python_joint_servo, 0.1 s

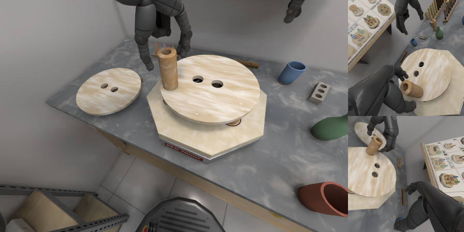R joints 152 48 -91 101 104 -79 7, 535 -177 259, 18 -18 -97, 70 71 0, 83, tips 15 -3 124, 24 96 126, 7 96 126, -10 40 66, -21 39 60. L joints 145 44 -87 109 107 -73 26, 493 87 210, 0 1 -100, -71 70 0, 63, tips 15 -7 124, 24 -85 125, 6 -86 125, -10 -40 64, -22 -40 58. Torso joints 79. Base. Camera 253 17 357, 54 15 -83, 18 -98 -7
right.servo_j([2.655, 0.846, -1.582, 1.763, 1.818, -1.384, 0.121])
right.gripper.move(0.083)
right.move_thumb(0.015, -0.003, 0.124)
right.move_index(0.024, 0.096, 0.126)
right.move_middle(0.007, 0.096, 0.126)
right.move_ring(-0.010, 0.040, 0.066)
right.move_little(-0.021, 0.039, 0.060)
left.servo_j([2.529, 0.763, -1.516, 1.897, 1.870, -1.278, 0.453])
left.gripper.move(0.063)
left.move_thumb(0.015, -0.007, 0.124)
left.move_index(0.024, -0.085, 0.125)
left.move_middle(0.006, -0.086, 0.125)
left.move_ring(-0.010, -0.040, 0.064)
left.move_little(-0.022, -0.040, 0.058)
torso.move(0.079)
base.move(0.000, 0.000, 0.000)

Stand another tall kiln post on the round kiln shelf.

right.move_thumb(0.015, -0.002, 0.124)
right.move_index(0.024, 0.095, 0.126)
right.move_middle(0.006, 0.095, 0.126)
left.servo_j([2.547, 0.748, -1.496, 1.854, 1.896, -1.312, 0.434])
left.move_index(0.024, -0.086, 0.125)
left.move_middle(0.006, -0.085, 0.125)
left.move_ring(-0.010, -0.040, 0.066)
left.move_little(-0.022, -0.040, 0.059)
